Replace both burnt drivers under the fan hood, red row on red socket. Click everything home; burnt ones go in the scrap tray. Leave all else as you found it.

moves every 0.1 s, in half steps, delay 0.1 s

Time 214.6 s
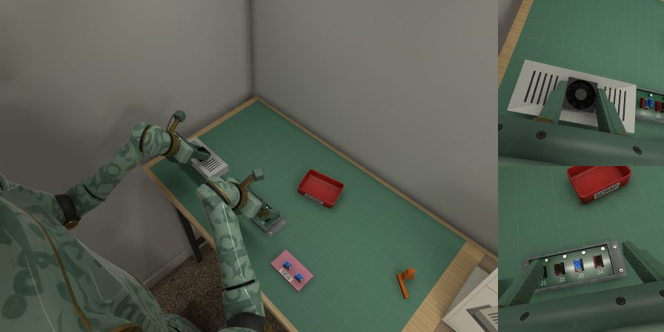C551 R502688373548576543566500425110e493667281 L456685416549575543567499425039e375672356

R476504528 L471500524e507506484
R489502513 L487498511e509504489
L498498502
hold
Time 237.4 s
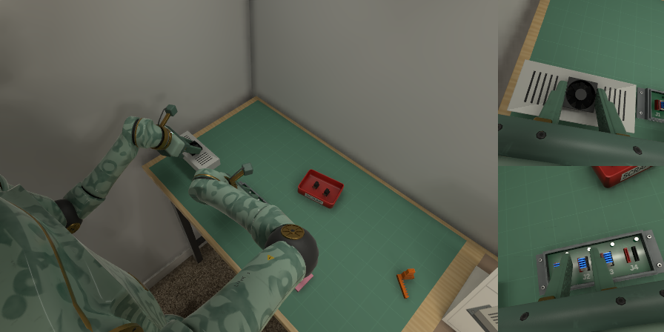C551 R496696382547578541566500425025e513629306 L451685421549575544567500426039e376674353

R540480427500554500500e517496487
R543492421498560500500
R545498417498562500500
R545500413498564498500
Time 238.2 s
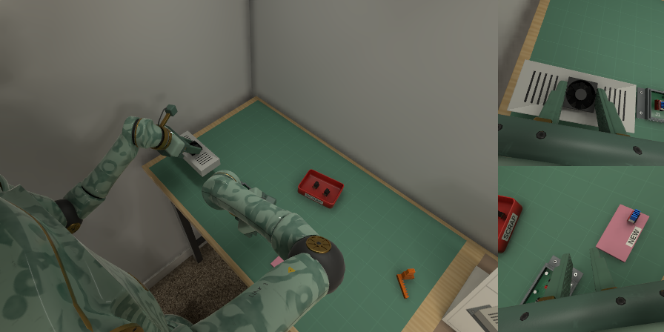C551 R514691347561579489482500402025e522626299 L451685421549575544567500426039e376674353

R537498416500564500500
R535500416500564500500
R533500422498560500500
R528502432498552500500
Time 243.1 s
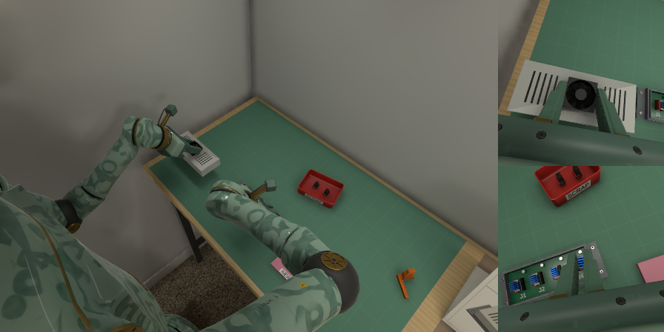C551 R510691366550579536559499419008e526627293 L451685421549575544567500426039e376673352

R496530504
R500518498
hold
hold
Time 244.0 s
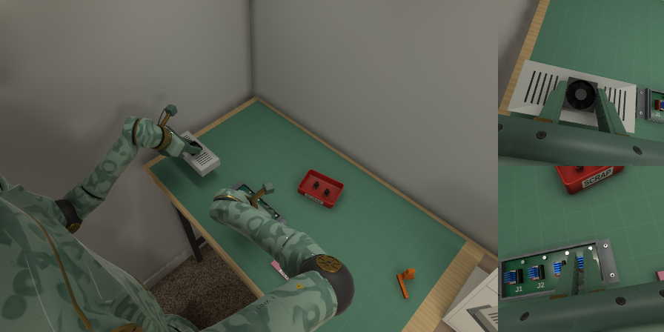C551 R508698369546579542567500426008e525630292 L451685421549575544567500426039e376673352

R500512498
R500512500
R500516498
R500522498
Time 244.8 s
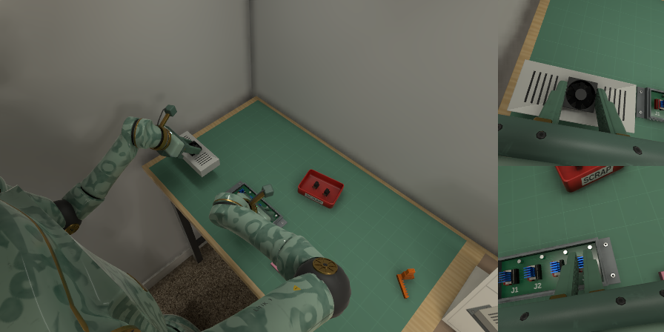C551 R508700368547577543567500426008e524631292 L451685421549575544567500426039e376673352

R500500498
R500498498
hold
hold
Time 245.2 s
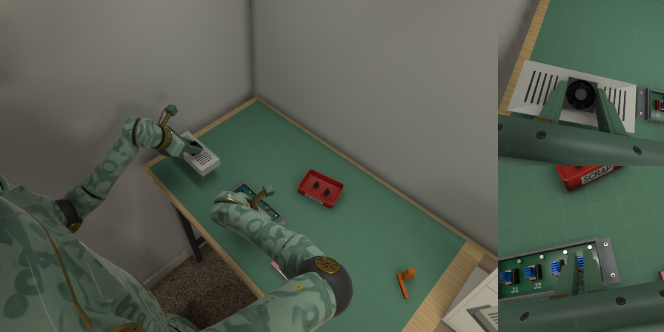C551 R508700368546578542567500426008e525631292 L451685421549576544567500426039e376674353

hold
R500498498498502500517 L513500487e517506485
R500494498 L528498472e536508470
R500480500500500500500 L545498457e542506465
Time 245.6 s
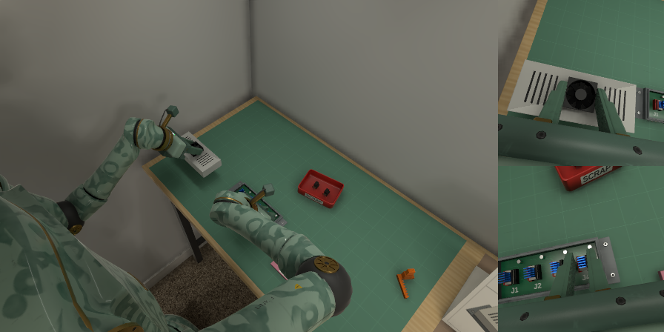C551 R508700368546579541567499426026e525631292 L453685419549575544567500426039e377674351

R502464496500500500505 L559498446
R517454475500500500500 L568498438
R533450452502500500506 L574498431
R548458431 L576498429
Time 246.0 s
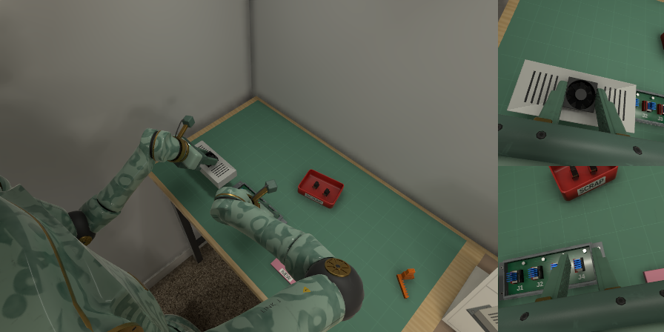C551 R511692365546578541567500426037e528627290 L467685407549576544567500426039e387675344

R555470420500500498506e547466419 L576498429
R559474416500502498500 L576498431e534490492
R557474416502502500505 L572498431e527490512
R555476420502500498500 L572500431e529488516
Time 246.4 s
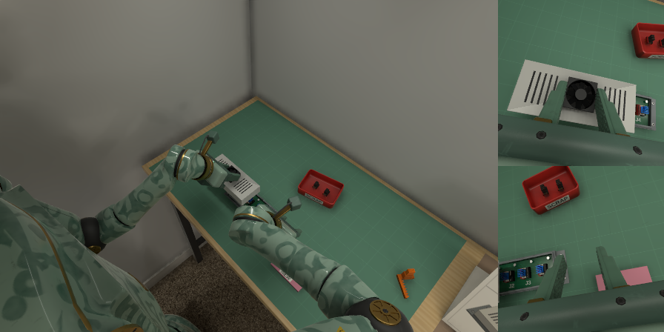C551 R523685348547578542567500425048e538620273 L484685392548575544567500426039e397673338

R550480429 L572502433e533484516
R537486448 L553516451e521486519
R524490466 L532532470e507494512
R511494483 L513538487e498502498
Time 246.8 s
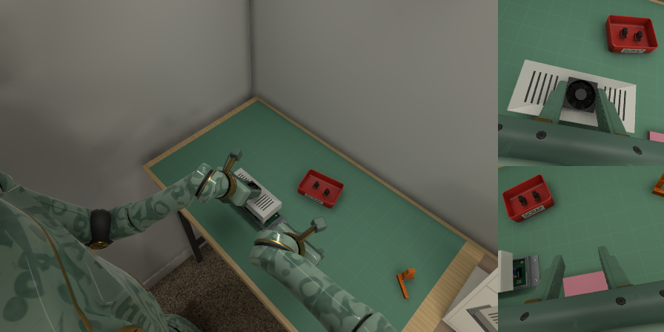C551 R533681334547577543567500426047e543615254 L497688380548575544567500426039e403670342

R502498496500502500503 L502532496e492504493
L498518498
hold
hold
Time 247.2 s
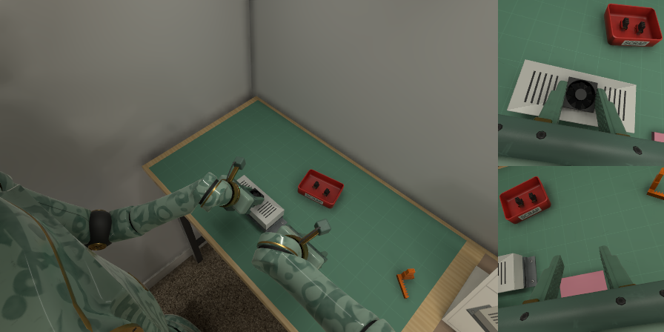C551 R533680333548577543566500425050e543614251 L498693379549576544567500426039e403670341

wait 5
L498500502
hold
hold
hold
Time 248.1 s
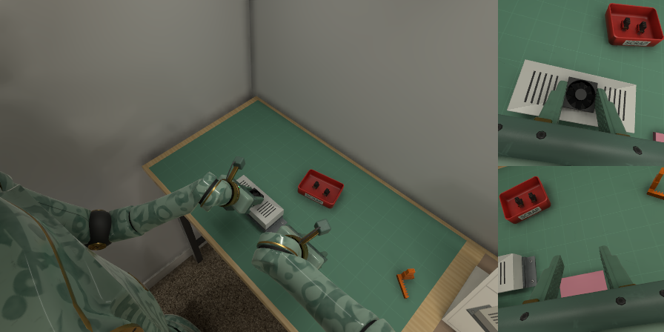C551 R533680333548577543566500425050e543614251 L498694379549576544567500426039e403670341

L498502498
L500504498
L500506500
L500508500
L498512500
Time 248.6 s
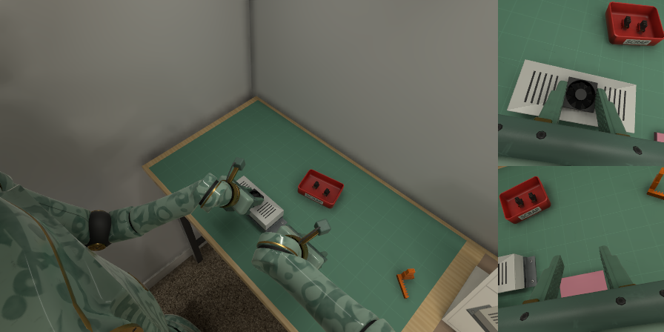C551 R533680333548577543566500425050e543614251 L498694379549576544567500426039e403670341

L498512500
L500516500
L500522498
L498524498
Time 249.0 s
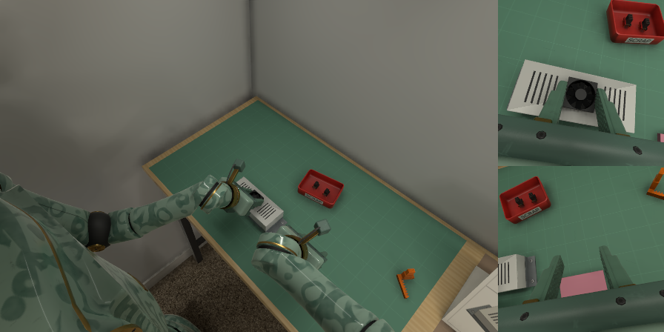C551 R533680333548577543566500425050e543614251 L498696379549575544567500426039e402670340

hold
hold
hold
L498510498
L498500498
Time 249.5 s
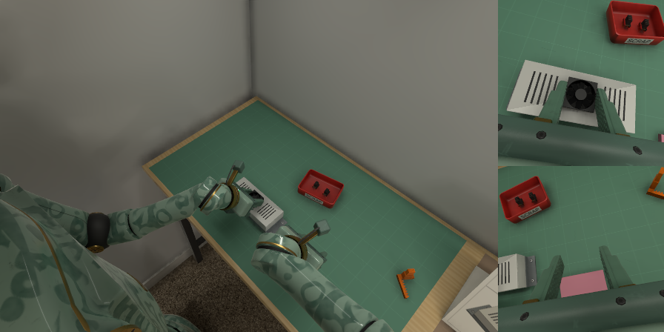C551 R533680333548577543566500425050e543614251 L498696379550574545567500426039e402670340

L498498498
hold
hold
hold
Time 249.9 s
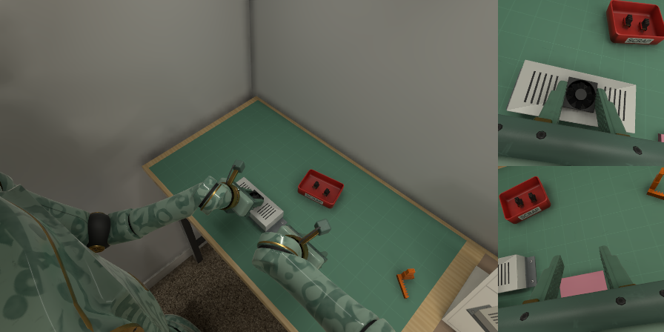C551 R533680333548577543566500425050e543614251 L498696379549575545567500426039e402671340

L498498498498500500526
hold
hold
hold
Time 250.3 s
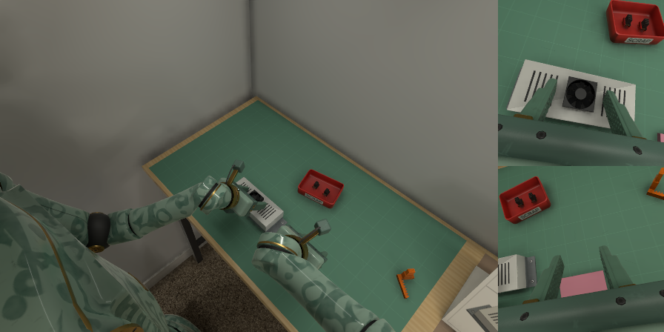C551 R533680333548577543566500425050e543614251 L498696379549575544567500426065e402671340

L500496500
L500486500
L498472500500500502508
L488456501
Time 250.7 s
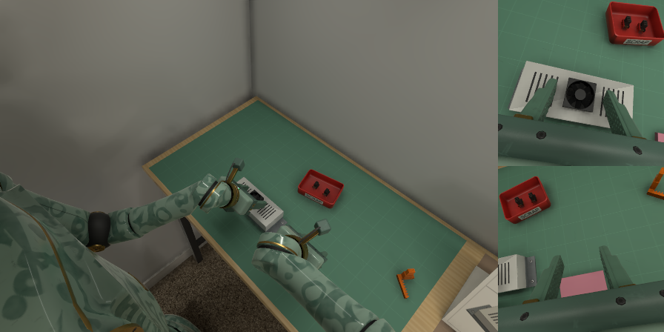C551 R533680333548577543566500425050e543614251 L498694379549575544567500426065e402670340

L474444502500500500518e489502521
L454442503e474506528
L442446504500500500513
L442454504
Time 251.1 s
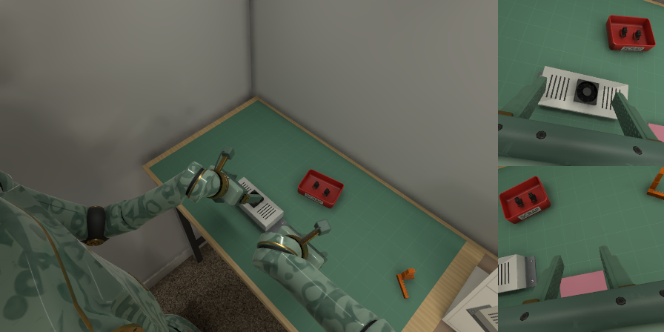C551 R533680333548577543566500425050e543614251 L491682380549575544567500426104e400671344

L450460503498500500506
R500500498 L464472502
L476482501
L488490501
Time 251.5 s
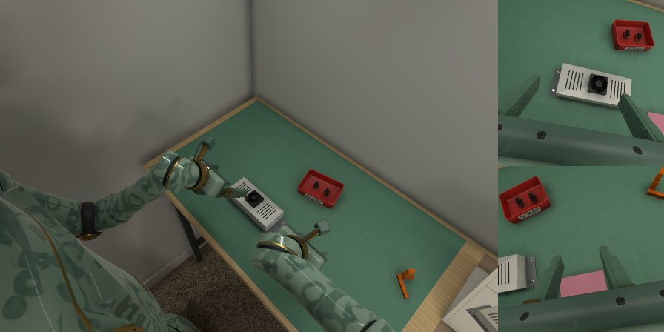C551 R533680333548577543566500425050e543614251 L482675380550575543567499425110e394672349

hold
hold
hold
hold
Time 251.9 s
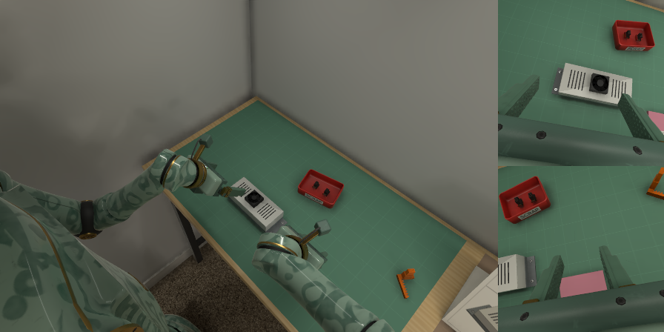C551 R533680333548577543566500425050e543614251 L480674380549575544567499426110e393672349

hold
hold
hold
hold
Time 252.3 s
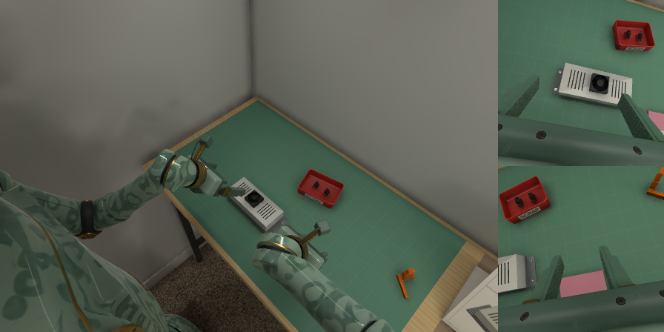C551 R533680333548577543566500425050e543614251 L480674380549575544567499426110e393672349

done
